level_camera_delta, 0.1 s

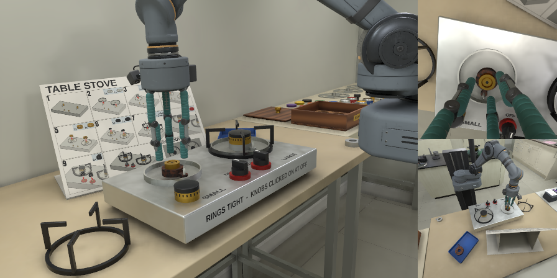R -94 230 737, 0 100 -1, -17 1 99, 45. Camera 356, -1 27 96, 100 5 0

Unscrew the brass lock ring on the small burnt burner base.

R501514499500501500498
